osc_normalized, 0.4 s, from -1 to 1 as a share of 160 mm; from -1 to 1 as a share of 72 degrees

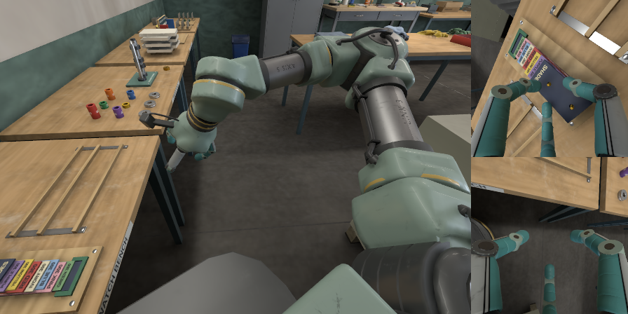R 484 -129 140, 50 24 -84, 60 -79 14, 72, tips 0 -44 146, 38 22 147, -38 22 146. L 469 294 68, -25 -47 -85, -64 74 -22, 41, tips 0 32 146, 20 -11 144, -25 -20 146. Base. Camera 97 -44 466, 63 -40 -67, -53 -85 0

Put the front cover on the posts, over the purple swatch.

[0.000, 0.000, 0.000, 0.000, 0.000, 0.000, -0.01, 0.000, 0.000, 0.000, 0.000, 0.000, 0.000, 0.000, 0.000, 0.000, 0.002, -0.012, 0.000, 0.000, 0.000, 0.000, 0.04, 0.000, 0.089, 0.010, 0.075, -0.046, 0.013, -0.097, -0.045, 0.011, 0.000, 0.000, 0.000]
